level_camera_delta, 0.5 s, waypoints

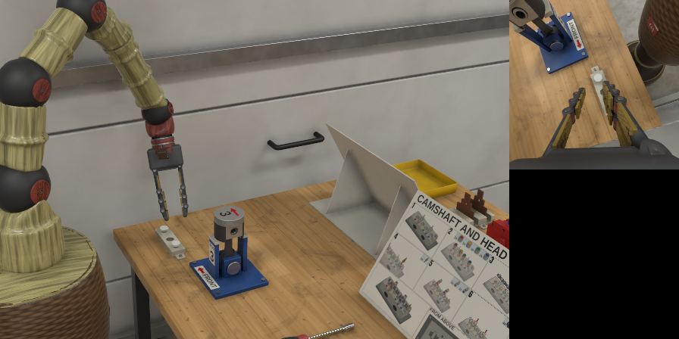R -195 989 1758, 18 92 -35, -98 14 -15, 37. Base. Camera 1092, 1 44 90, 100 -2 0

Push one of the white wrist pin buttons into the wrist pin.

R465527536541500522500 B500500500
